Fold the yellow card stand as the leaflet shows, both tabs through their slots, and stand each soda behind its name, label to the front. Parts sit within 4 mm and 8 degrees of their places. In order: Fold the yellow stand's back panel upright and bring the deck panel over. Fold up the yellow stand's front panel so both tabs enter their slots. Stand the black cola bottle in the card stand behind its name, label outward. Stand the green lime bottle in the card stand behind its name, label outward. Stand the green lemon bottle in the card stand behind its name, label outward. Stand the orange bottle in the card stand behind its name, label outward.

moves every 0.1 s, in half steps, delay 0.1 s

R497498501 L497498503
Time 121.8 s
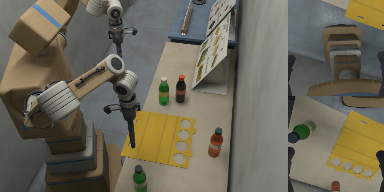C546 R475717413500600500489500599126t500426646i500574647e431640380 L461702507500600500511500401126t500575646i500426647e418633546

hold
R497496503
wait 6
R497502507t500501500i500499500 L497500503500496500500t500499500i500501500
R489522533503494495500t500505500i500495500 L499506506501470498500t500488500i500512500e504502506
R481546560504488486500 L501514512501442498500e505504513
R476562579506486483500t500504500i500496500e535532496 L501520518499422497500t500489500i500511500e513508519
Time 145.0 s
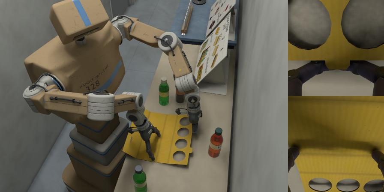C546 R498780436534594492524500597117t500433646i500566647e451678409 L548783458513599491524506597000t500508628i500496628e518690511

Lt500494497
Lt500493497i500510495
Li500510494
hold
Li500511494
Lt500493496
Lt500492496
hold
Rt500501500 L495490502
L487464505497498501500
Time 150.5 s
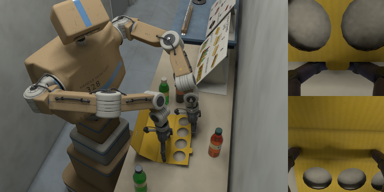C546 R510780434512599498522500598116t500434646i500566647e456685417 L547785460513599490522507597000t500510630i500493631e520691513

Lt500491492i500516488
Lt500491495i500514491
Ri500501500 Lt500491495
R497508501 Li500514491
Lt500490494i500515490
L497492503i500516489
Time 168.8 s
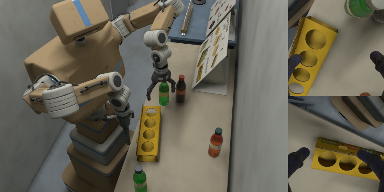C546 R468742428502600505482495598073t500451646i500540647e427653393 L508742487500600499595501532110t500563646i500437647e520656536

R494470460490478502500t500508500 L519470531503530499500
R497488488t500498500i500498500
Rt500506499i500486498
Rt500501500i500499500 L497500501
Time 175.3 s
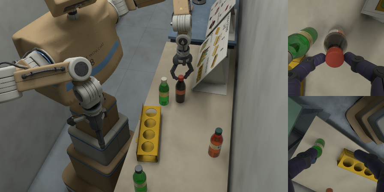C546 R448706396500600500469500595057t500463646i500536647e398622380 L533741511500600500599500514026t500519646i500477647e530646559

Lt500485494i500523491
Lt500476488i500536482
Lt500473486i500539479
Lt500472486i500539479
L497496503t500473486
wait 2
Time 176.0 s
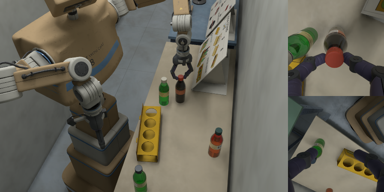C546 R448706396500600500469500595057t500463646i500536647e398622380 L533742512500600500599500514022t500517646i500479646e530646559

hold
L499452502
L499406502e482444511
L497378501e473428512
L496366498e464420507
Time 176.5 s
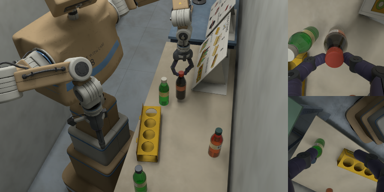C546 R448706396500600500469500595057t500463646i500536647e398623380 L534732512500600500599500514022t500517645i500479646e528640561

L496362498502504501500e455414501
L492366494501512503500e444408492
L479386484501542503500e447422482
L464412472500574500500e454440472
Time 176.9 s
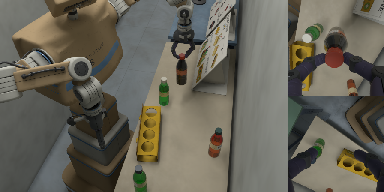C546 R448706396500600500469500595057t500463646i500536647e398622380 L533705511500600500599500510021t500517645i500479646e519622563

L454450466500592500500e467462467
L451476462500598500500e477474465
L451486462500602500500e484484464
L451488462500602500500e487488465
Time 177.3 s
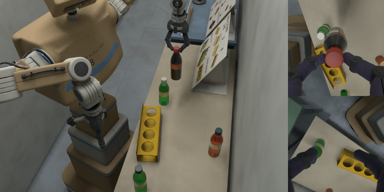C546 R448706396500600500469500595057t500463646i500536647e398623380 L524693504500600500586500449021t500517645i500479646e511613558

L451490464500602500500e486488465
L451490464499602502500e480486467
L451488464499602502500e478484466
L451488462499602502500e475484464
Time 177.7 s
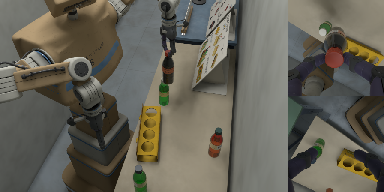C546 R448706396500600500469500595057t500463646i500536647e398623380 L514691496500600500527500404021t500517645i500479646e507609551

L453488463497600501500e474486466
L452490465497600501500e471486467
L451490464500600500500
L454496466500598500500
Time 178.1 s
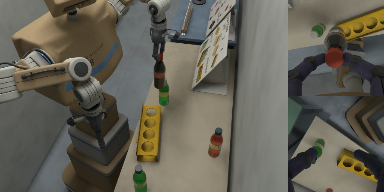C546 R448706396500600500469500595057t500463646i500536647e398622380 L504690487500600500453500412021t500517645i500479646e501606544

L459530470499590502500
L465570475497576501500
L480602486497544501500
L495618497497514501500
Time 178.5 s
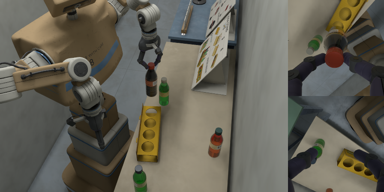C546 R448706396500600500469500595057t500463646i500536647e398622380 L495697480500600501408501460021t500517645i500479646e498607534

L498616504
L497598505e526552457
L497554505498498499500
hold
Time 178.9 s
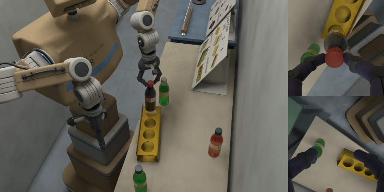C546 R448706396500600500469500595057t500463646i500536647e398622380 L494721479500600500406500467021t500517645i500479646e505618524

L500498504
hold
hold
hold
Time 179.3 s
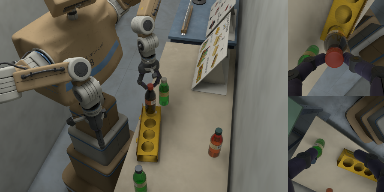C546 R448706396500600500469500595057t500463646i500536647e398622380 L494724479500600500406500466021t500517645i500479646e505619523

L500496504
L500496504
hold
hold
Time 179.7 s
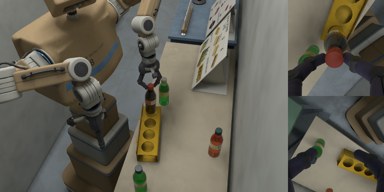C546 R448706396500600500469500595057t500463646i500536647e398622380 L494724479500600500406500466021t500517645i500479646e506619523

L505502504500502500500
L507508503500504500500
L505512504
L500516504
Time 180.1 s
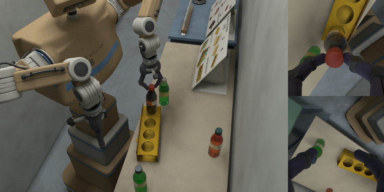C546 R448706396500600500469500595057t500463646i500536647e398622380 L495725479500600500405500468021t500517645i500479646e506620523

L498524504
L499534502
L498542504
L498548504
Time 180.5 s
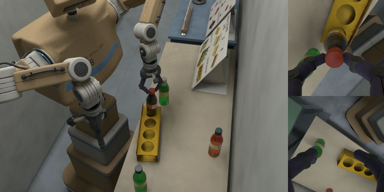C546 R448706396500600500469500595057t500463646i500536647e398622380 L495732479500600500405500468021t500517645i500479646e508624520

L501538503
L499528502
L498514504
hold
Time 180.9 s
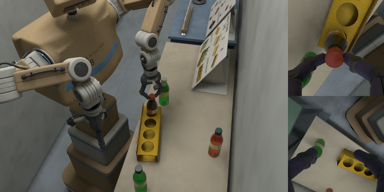C546 R448706396500600500469500595057t500463646i500536647e398622380 L495741479500600500405500468021t500517645i500479646e510631516

hold
Lt500486495i500522492
Lt500500499i500501500
Lt500502500i500498500
Lt500504500i500496500
Lt500511500i500490500
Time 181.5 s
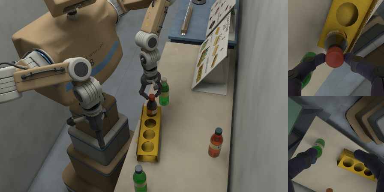C546 R448706396500600500469500595057t500463646i500536647e398622380 L495741479500600500405500468026t500520646i500477647e510631516

Lt500520500i500483500
Lt500515500i500488500
Lt500507500i500494500
hold
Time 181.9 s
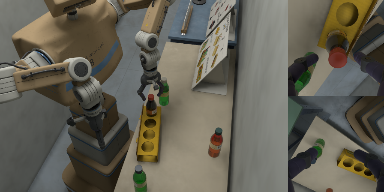C546 R448706396500600500469500595057t500463646i500536647e398622380 L495741479500600500405500468058t500538646i500463647e510631516

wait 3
L502474505
L506432511
R506514492 L521408532
R520546472 L541408559e501436589
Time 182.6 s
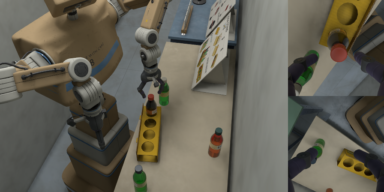C546 R448706396500600500469500595057t500463646i500536647e398622380 L496737480500600500405500468058t500537646i500463647e509626520

R533572453 L560420581e511450609
R539588443 L571434595e527478623
R539588443 L575446601e533504623
R534578450e536562484 L575450601e529516619
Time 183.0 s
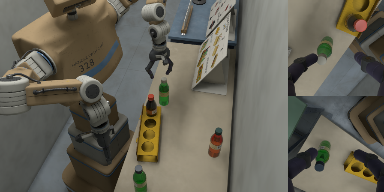C546 R454720386499600501469499595057t500463646i500536647e405631377 L508717495500600499405500468058t500537646i500463647e512616543

R521554464 L569452598e515516606
R508524484 L563456589e506518587
L544468567e501516555
L520484533
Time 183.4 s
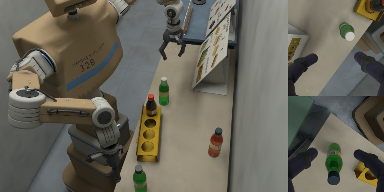C546 R459732378499600501469499595057t500463646i500536647e410640375 L523707515500600499405499468058t500537646i500463647e516620568

hold
hold
hold
hold
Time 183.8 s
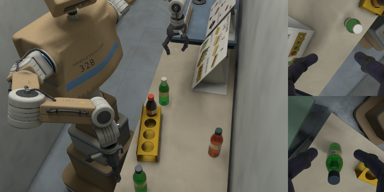C546 R460732378500600500469500595057t500463646i500536647e410640375 L526706519500600500405500468058t500537646i500463647e516621571

R498498504
hold
R498496504 L497498501
hold
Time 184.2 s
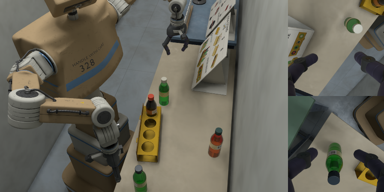C546 R460733379500600500469500595057t500463646i500536647e410640375 L526706519500600500405500468058t500537646i500463647e516620571

hold
hold
R528500511t500505500i500495500
R559502521
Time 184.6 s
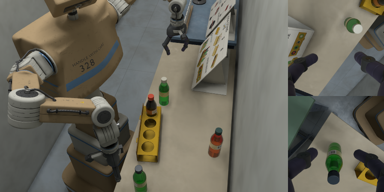C546 R460732379500600500469500595057t500463646i500536647e410640375 L526706519500600500405500468058t500537646i500463647e516620571

R574506526t500505500i500495500 L499498502
R575514528t500505500i500495500
R560522523t500505500i500495500
R539528516t500505500i500495500
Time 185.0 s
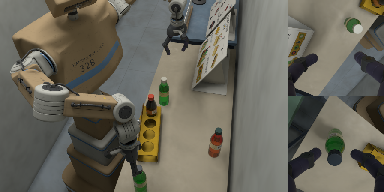C546 R476735384499600500469499595045t500470646i500530647e425642382 L526706519500600500405500468058t500537646i500463647e516620571

R516528508t500505500i500495500
R502524501t500505500i500495500
R496514500t500504500i500495500
R497504501t500504500i500495500
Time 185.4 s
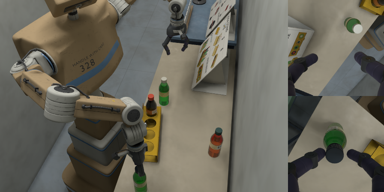C546 R480741385499600500469500595032t500476646i500524647e430647384 L526706519500600500405500468058t500537646i500463647e516620571

Rt500505500i500495500
Ri500495500
Rt500501500i500498500
Rt500510497i500483494
Rt500520491i500469485
Rt500528486i500461477
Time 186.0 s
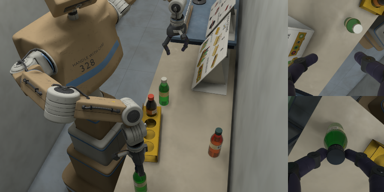C546 R480742385500600500469500595024t500479646i500519647e430647384 L526706519500600500405500468058t500537646i500463647e516620571

R496498498i500463478
Rt500527487i500461478
hold
hold
R497452501
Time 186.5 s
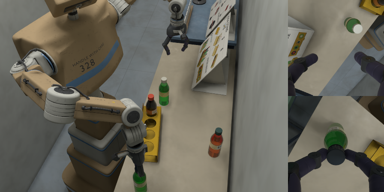C546 R480742385500600500469500595022t500481645i500519646e430647384 L526706519500600500405500468058t500537646i500463647e516620571

R497406501
R497378501
R497388501e491436524
R497424501
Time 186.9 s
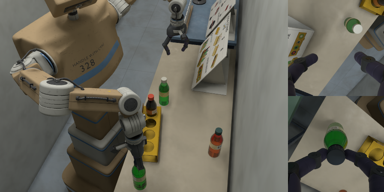C546 R480726385500600500469500595022t500481645i500519646e427639385 L526706519500600500405500468058t500537646i500463647e516620571

hold
hold
hold
B500501501
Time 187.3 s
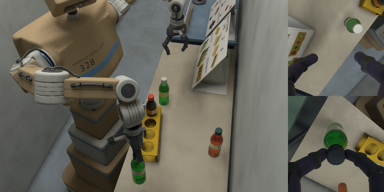C546 R480717385500600500469500595022t500481645i500519646e427633388 L526706519500600500405500468058t500537646i500463647e516620571

R497494503 B499508511
B498520528
B497529541
B496530543
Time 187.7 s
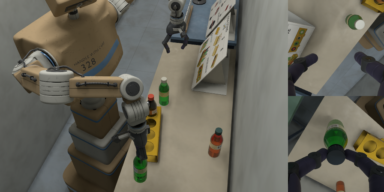C546 R483718387500600501467499594022t500481645i500519646e433633392 L526705522500600500406500466058t500537646i500463647e515620579

B497523533
B499512517
hold
hold
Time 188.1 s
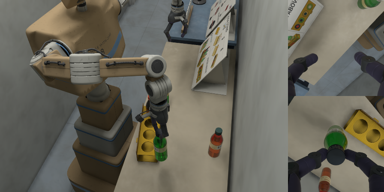C546 R501717408500600499457500590022t500481645i500519646e447633402 L528706547500600499410499455058t500537646i500463647e511620596

hold
R501494512
hold
hold
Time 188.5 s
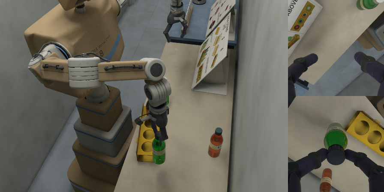C546 R500717406500600500457500590022t500481645i500519646e447633402 L528706545500600500411500455058t500537646i500463647e511620596

hold
hold
hold
R490498540500472500500
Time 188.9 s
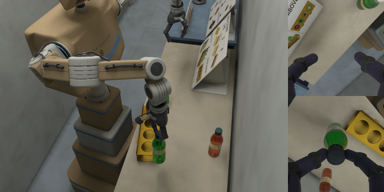C546 R500717407500600500457500590022t500481645i500519646e447633402 L528706545500600500410500455058t500537646i500463647e511620596

R485500581500442500500
R481502603500426500500
R481502612500418500500
R481502617500416500500
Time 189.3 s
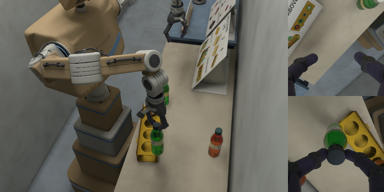C546 R498718421500600500428500569022t500481645i500519646e448631405 L528706545500600500410500455058t500537646i500463647e511620596

R480502614502416501500
R478504618502412501500e528486559
R481506612502416501500e527488565
R481514599502428501500e527498561
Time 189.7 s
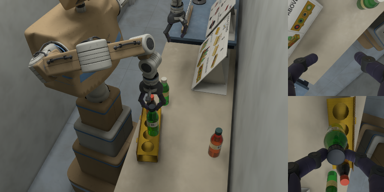C546 R495720446500600499401500513022t500481645i500519646e454628416 L528706546500600500410500455058t500537646i500463647e511620596

R485520575503446499500
R490514540503468499500
hold
R496496498
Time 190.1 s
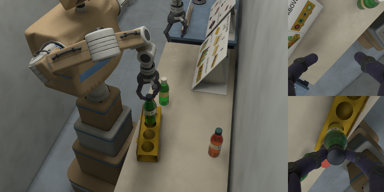C546 R492724462500600500404500471022t500481645i500519646e459628426 L528706546500600500410500455058t500537646i500463647e511620596

R496496498
hold
R497500497
R497506492
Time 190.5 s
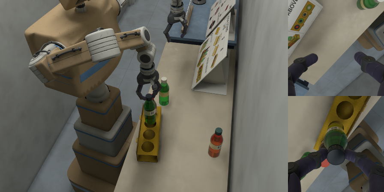C546 R492724462500600500405500470022t500481645i500519646e459628426 L528706546500600500410500455058t500537646i500463647e511620596

R497512492
R495516496
R496524498
R497534501
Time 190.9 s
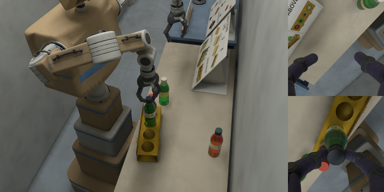C546 R492727461500600500404500470022t500481645i500519646e459630425 L528706546500600500410500455058t500537646i500463647e511620596

R497542501
R496546498
R496540498
R498526499
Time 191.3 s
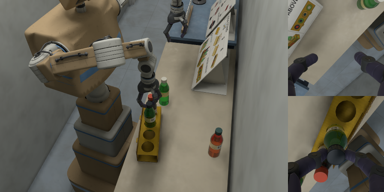C546 R492737461500600500405500470022t500481645i500519646e463637425 L528706546500600500410500455058t500537646i500463647e511620596

R498512499
hold
hold
R496498498t500521491i500470486
Rt500507498i500489497
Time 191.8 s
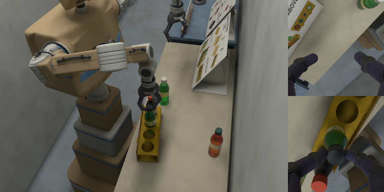C546 R492741461500600500405500470022t500481645i500519646e464640426 L528706546500600500410500455058t500537646i500463647e511620596

Rt500499500i500501500
Rt500497500i500503500
Rt500496500i500505500
Rt500483500i500518500
Rt500483500i500516500
Rt500488500i500511500
